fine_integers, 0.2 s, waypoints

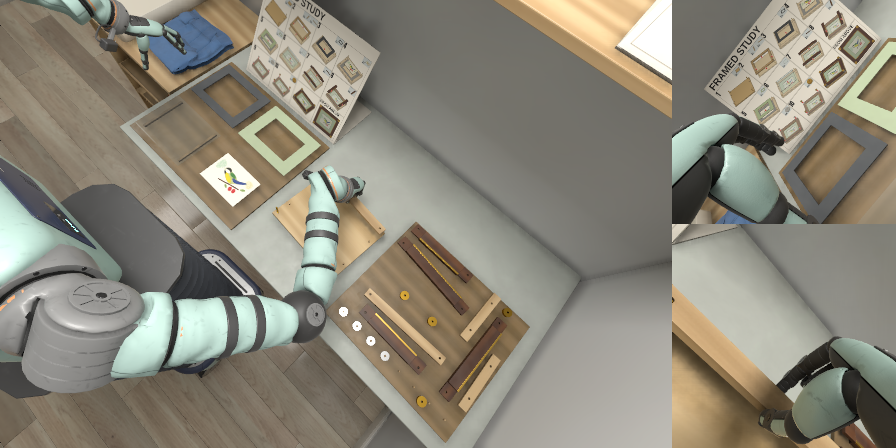R 560 -266 67, -1 -8 -100, 98 -20 0, 8, tips 13 27 104, 13 59 105, 6 38 53. L 447 285 245, 0 -1 -100, -99 17 0, 81, tips 13 10 103, 18 -89 104, 3 -89 105. Base. Camera 200 -437 871, 32 17 -93, 66 -75 8
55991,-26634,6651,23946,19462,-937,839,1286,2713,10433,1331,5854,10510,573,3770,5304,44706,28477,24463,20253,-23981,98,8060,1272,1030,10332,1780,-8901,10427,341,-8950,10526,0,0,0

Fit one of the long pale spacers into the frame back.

56398,-26734,6640,23665,19876,-839,0,1370,3948,10011,1455,4669,10143,576,3772,5294,44701,28478,24466,20249,-23974,81,8060,1270,1030,10332,1783,-8901,10427,340,-8950,10526,22,-8,0
